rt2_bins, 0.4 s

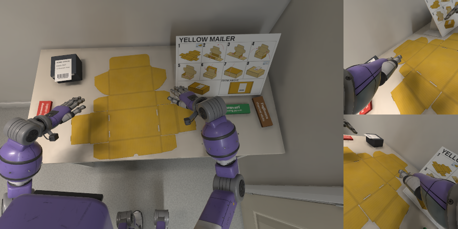R 566 -220 924, -13 12 -98, 93 37 -7, 31, tips 58 102 76, 26 143 98, 5 153 103, -18 145 98. L 528 220 925, -10 -14 -98, -98 21 7, 30, tips 55 -104 74, 27 -143 97, 4 -153 102, -18 -144 99. Base. Camera 284 -153 1721, 32 -2 -95, -4 -100 1

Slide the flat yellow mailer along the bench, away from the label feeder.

0 126 130 71 128 128 128 176 128 128 128 128 128 128 128 128 128 128 128 128 126 130 71 128 128 128 175 128 128 128 128 128 128 128 128 128 128 129 129 128 128 128
